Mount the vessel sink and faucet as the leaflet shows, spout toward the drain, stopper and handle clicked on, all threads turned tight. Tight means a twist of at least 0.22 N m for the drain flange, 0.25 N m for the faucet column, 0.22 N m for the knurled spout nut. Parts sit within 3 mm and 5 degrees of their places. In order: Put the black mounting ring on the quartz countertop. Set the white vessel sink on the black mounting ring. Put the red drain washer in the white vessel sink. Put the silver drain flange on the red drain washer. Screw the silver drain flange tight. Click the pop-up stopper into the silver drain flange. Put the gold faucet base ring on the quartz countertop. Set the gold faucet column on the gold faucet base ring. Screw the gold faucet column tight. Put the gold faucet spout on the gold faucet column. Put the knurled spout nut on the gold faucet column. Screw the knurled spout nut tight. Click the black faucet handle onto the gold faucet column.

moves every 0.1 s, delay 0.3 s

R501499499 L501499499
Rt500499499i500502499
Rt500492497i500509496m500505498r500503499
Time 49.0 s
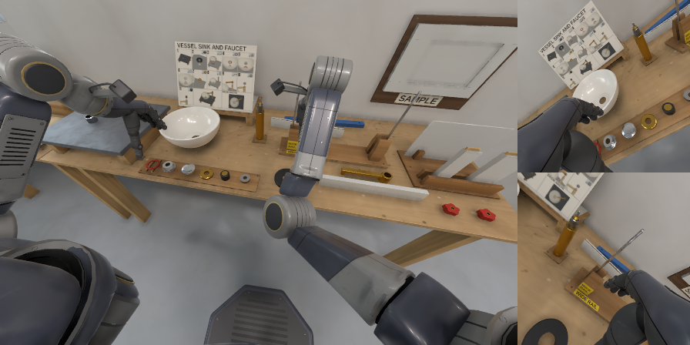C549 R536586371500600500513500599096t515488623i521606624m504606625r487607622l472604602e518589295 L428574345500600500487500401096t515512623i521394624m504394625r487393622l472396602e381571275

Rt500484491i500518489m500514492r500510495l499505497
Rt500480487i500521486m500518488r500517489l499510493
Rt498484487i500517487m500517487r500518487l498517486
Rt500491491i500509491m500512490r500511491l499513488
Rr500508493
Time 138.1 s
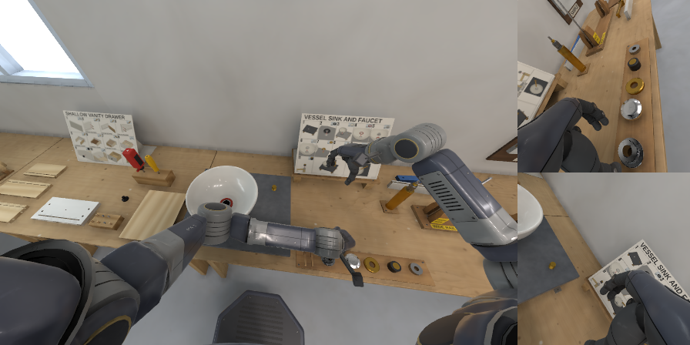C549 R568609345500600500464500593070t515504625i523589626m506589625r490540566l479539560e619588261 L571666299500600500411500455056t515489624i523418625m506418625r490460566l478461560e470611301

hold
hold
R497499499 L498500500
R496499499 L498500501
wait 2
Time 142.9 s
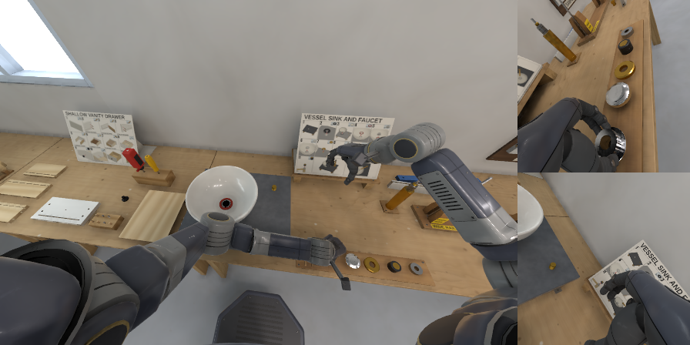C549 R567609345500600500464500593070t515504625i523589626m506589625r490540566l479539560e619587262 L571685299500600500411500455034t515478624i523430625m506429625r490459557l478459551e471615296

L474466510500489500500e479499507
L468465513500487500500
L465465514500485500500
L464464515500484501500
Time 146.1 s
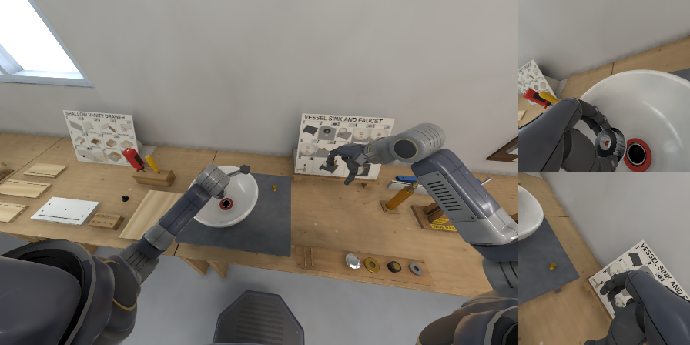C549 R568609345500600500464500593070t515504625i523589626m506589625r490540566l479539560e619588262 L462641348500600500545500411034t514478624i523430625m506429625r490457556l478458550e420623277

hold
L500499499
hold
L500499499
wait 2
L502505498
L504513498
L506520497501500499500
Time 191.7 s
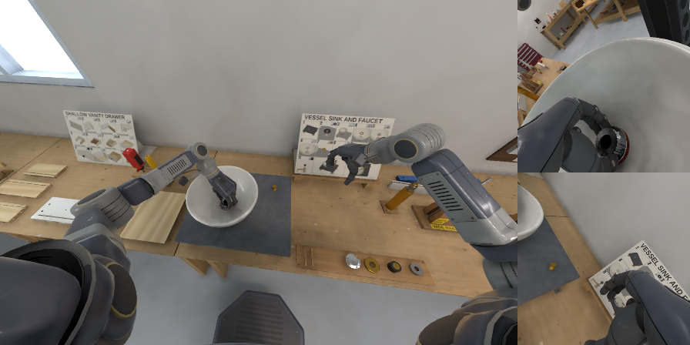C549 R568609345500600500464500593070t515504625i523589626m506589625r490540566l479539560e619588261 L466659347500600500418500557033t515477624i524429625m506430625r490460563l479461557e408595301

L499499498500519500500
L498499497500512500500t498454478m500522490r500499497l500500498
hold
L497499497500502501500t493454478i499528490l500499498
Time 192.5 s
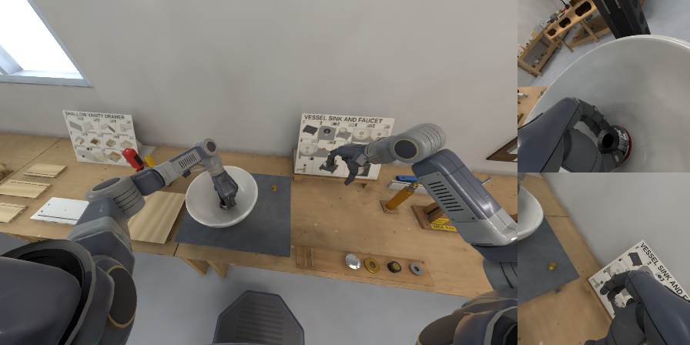C549 R568609344500600500464500593070t515504625i523589626m506589625r490540566l479539560e619588261 L467659347500600501438500579031t524477624i522428625m505433625r490459557l479459552e414591307

Lt500502500i498497500m501498500r500501501
Lt500503500i499496500m501497500
Lt500503500i499496500m501497500
Lt496510500i500490500m501488500r500500503l500500502
L499500499t494508500i501494500m501487499r500500504l500500503
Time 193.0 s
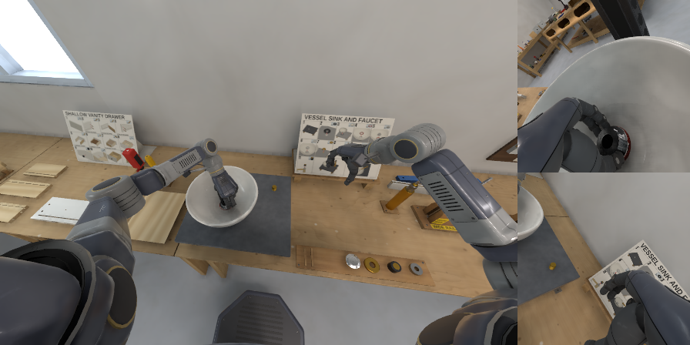C549 R568609345500600500464500593070t515504625i523589626m506589625r490540566l479539560e619588261 L467659347500600500439500579036t524480624i523427626m505431625r491459558l478459552e414591307

Lt493505500m501491499l500501503
Li501501500m500499500l501502503
Lt497499500r499500502l501501503
hold
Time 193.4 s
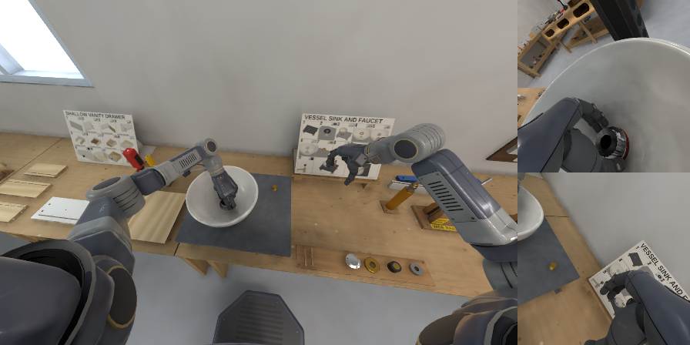C549 R568609345500600500464500593070t515504625i523589626m506589625r490540566l479539560e619588261 L466659347499600500439499579054t521487624i522418626m506420625r491460560l478460554e414591307

Lm500501500r500500502l500500502
Lr500500502l500500502
Lr500500502
Lr500500502
hold
L500496499
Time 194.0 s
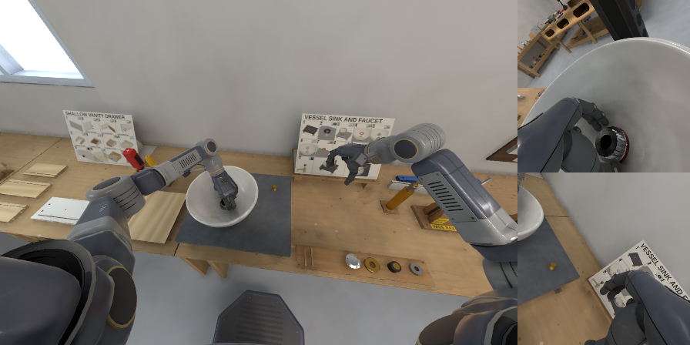C549 R568609345500600500464500593070t515504625i523589626m506589625r490540566l479539560e619588261 L466659346499600500439499579054t516488624i523419626m506419625r490460564l478461559e414591307

L500492499
L502485498500498500500
L504479497500495500500
L508474495500491500500e490492497
L512472493500487500500e489492496
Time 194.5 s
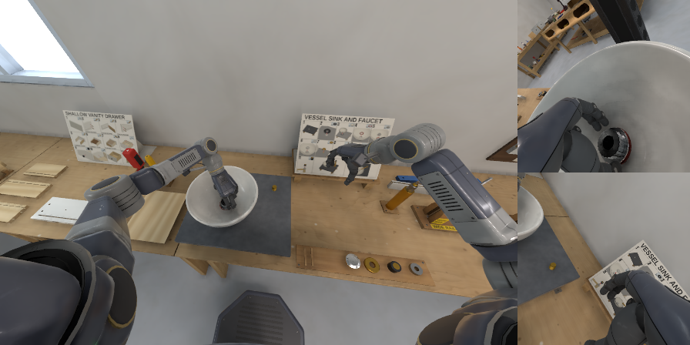C549 R568609345500600500464500593070t515504625i523589626m506589625r490540566l479539560e619588261 L467656346499600500439499579054t516488624i523419626m506419625r490460566l478461560e414591307

L515472492500485500500e489495494
L516472492500483499500e489496494
L517472492500482499500
L517472492500483500500
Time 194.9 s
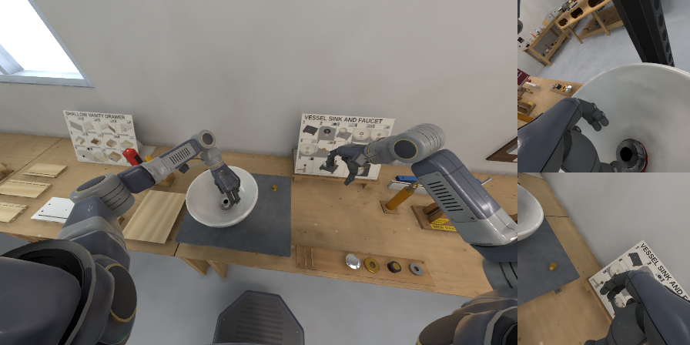C549 R568609345500600500464500593070t515504625i523589626m506589625r490540566l479539560e619588261 L471645345499600500427499569054t516488624i523419626m506419625r490460566l478461560e409588306

L517473492500483500500
L518475492500482499500
L521480490500482499500e495495498
L524485489500483500500
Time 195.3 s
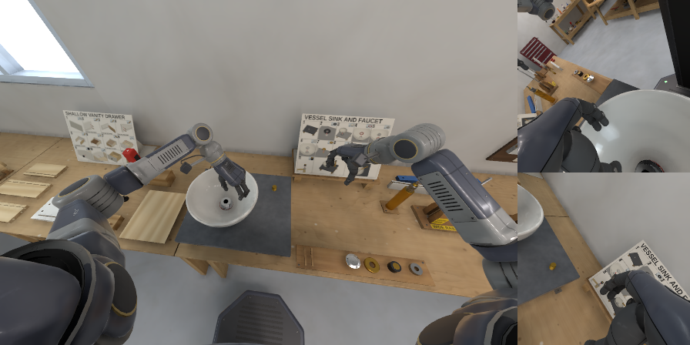C549 R568609345500600500464500593070t515504625i523589626m506589625r490540566l479539560e619588261 L478635342499600501414499550054t516488624i523419626m506419625r490460566l478461560e404586303

L526492488500483500500
L528497488500483500500
L527499488499484499500
L523499489500486499500e505497505
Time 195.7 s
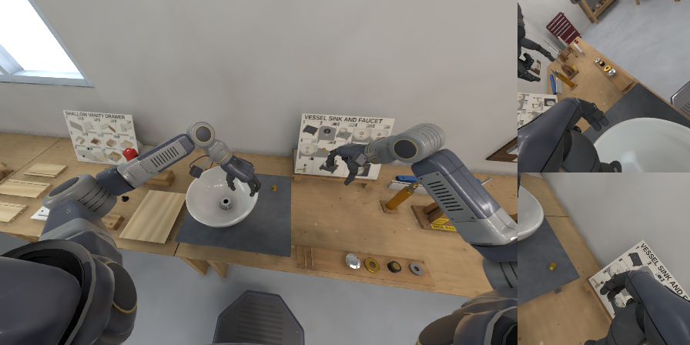C549 R568609345500600500464500593070t515504625i523589626m506589625r490540566l479539560e619588261 L488625338499600501403499522054t516488624i523419626m506419625r490460566l478461560e402584302

L516499492500490500500e503495505
L509500495500494500500
L504500497
hold
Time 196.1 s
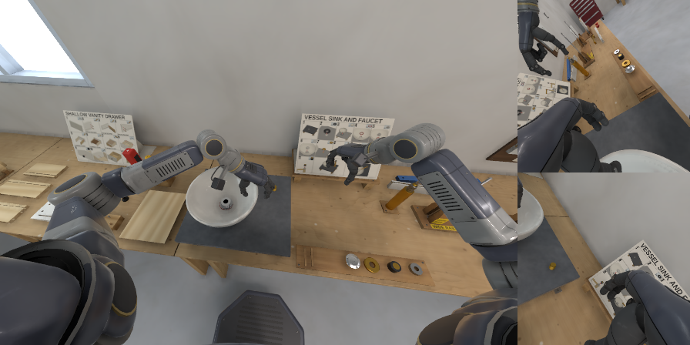C549 R568609345500600500464500593070t515504625i523589626m506589625r490540566l479539560e619588261 L499625333500600500400500500054t516488624i523419626m506419625r490460566l478461560e404584303

hold
hold
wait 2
L499500500
hold
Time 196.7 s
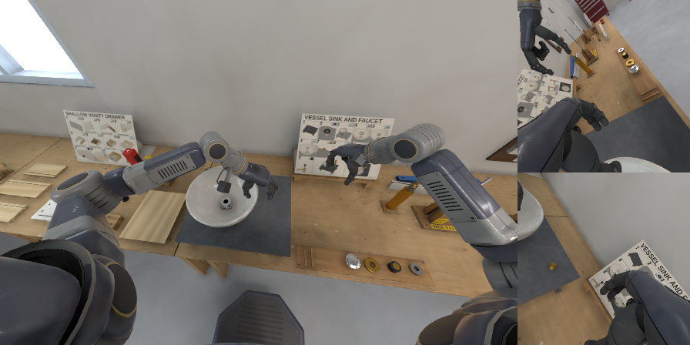C549 R568609345500600500464500593070t515504625i523589626m506589625r490540566l479539560e619588261 L501625332500600500400500496054t516488624i523419626m506419625r490460566l478461560e404583304

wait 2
B499497500
B497489500
L500499498 B494477500
B492465501
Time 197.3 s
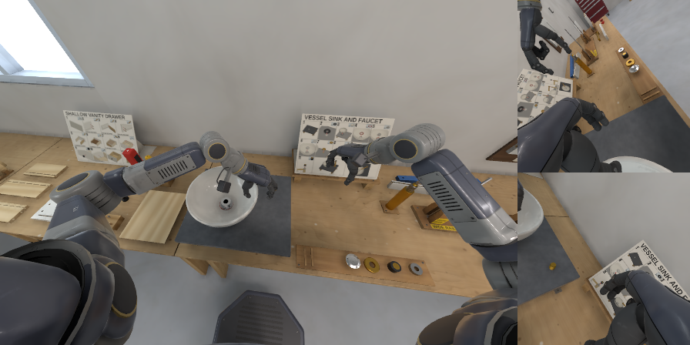C549 R568609345500600500464500593070t515504625i523589626m506589625r490540566l479539560e619588261 L501625333500600500400500496054t516488624i523419626m506419625r490460566l478461560e404583304

B489455501
B487448501
B486443501
B486441501
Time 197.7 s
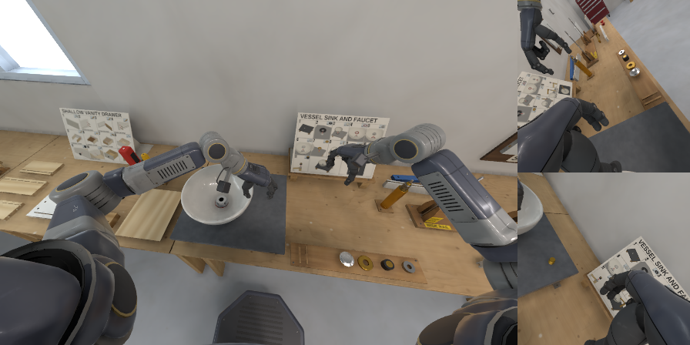C549 R569609344501600500464500593070t515504625i523589626m506589625r490540566l479539560e622588260 L502625332500600500400500496054t516488624i523419626m506419625r490460566l478461560e407583303

B486441501
B486444501
B487450501
B490458501
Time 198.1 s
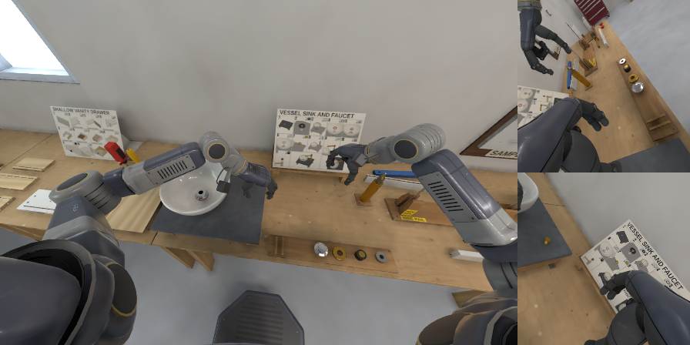C549 R568609345500600500464500593070t515504625i523589626m506589625r490540566l479539560e619588262 L501625333500600500400500496054t516488624i523419626m506419625r490460566l478461560e404583304

B492467501
B495478500
B498490500
hold
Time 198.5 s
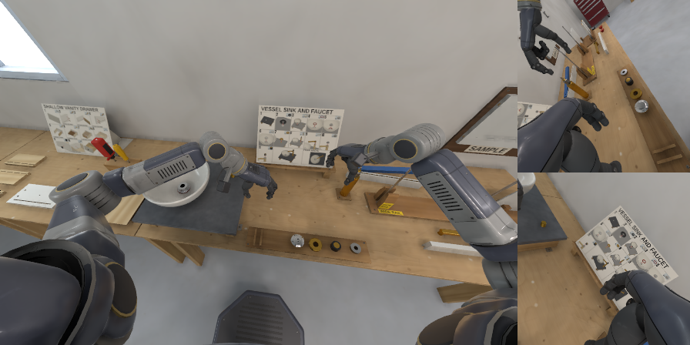C549 R567609345499600500464499593070t515504625i523589626m506589625r490540566l479539560e618588262 L500625333499600500400499496054t516488624i523419626m506419625r490460566l478461560e403583305

hold
hold
hold
hold
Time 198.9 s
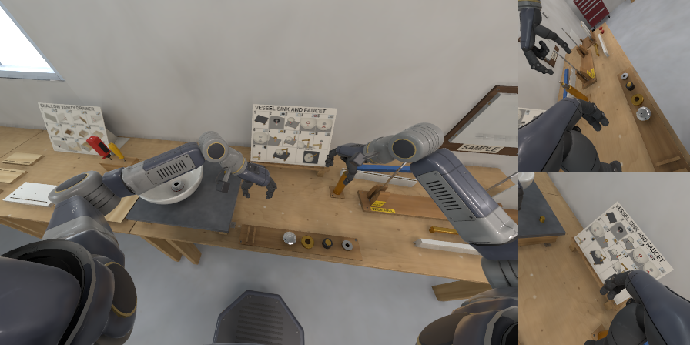C549 R567609345500600500464500593070t515504625i523589626m506589625r490540566l479539560e618588262 L500625333500600500400500496054t516488624i523419626m506419625r490460566l478461560e403583304

hold
hold
hold
L501503498500498500500t499503500i501497500m500498500
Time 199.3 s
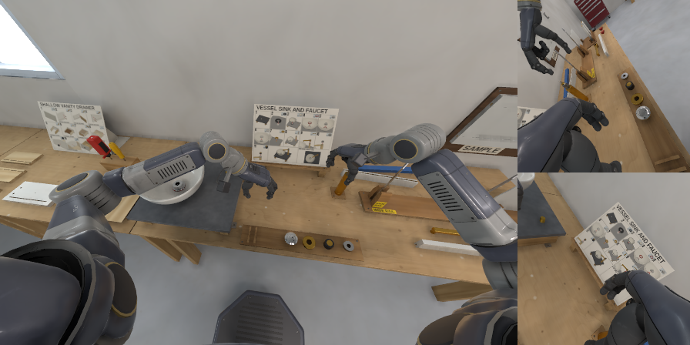C549 R568609345500600500464500593070t515504625i523589626m506589625r490540566l479539560e619588261 L501625332500600500400500496054t516488624i523419626m506419625r490460566l478461560e404583304

L505506496500496500500t499508500i501492500m500492500
L510512494500492500500
L515518493500488500500t500505500
L519522491500485500500
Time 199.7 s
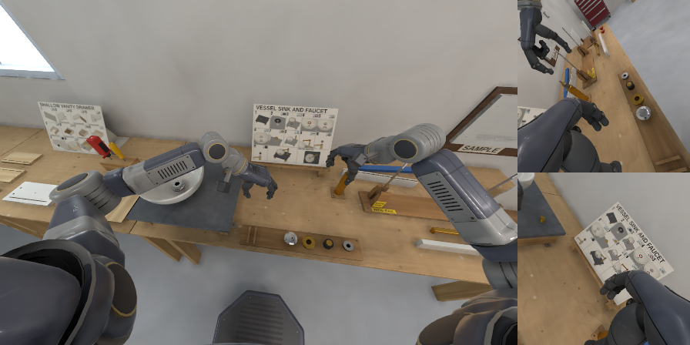C549 R568609345500600500464500593070t515504625i523589626m506589625r490540566l479539560e619588261 L501625333500600500400500496054t516488624i523419626m506419625r490460566l478461560e404584304

L521525490500483500500
L522526489501482500500
L522526489501482499500
L522526490500482499500
